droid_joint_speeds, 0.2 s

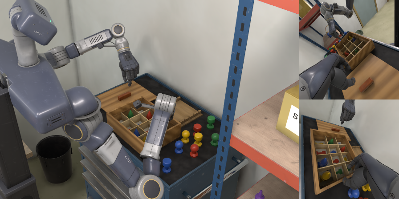R joints 63 50 -68 112 66 -83 -9, 444 -171 106, -3 7 -100, 73 69 2, 19, tips 15 23 125, 15 71 126, 7 44 71, -10 42 62, -21 39 56. L joints 33 71 -60 62 97 -98 -75, 532 154 127, 0 -3 -100, 22 97 -3, 18, tips 15 -24 124, 15 -70 125, 6 -43 74, -10 -40 66, -22 -39 59. Torso joints 686. Base. Camera -350 -1043 1090, 53 62 -58, 76 -65 0

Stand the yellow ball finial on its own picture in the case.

[-0.40, 0.36, 0.36, -1.01, 0.37, 0.13, -0.42, 0.81, 0.000, 0.006, -0.003, 0.000, 0.000, 0.000, 0.000, 0.000, 0.000, 0.000, 0.000, 0.000, 0.000, 0.000, 0.000, 0.01, -0.01, 0.00, 0.01, 0.00, 0.00, 0.00, 0.81, 0.000, 0.000, 0.000, 0.000, 0.000, 0.000, 0.000, 0.000, 0.000, 0.000, 0.000, 0.000, 0.000, 0.000, 0.000, 0.002, 0.000, 0.000, 0.00]
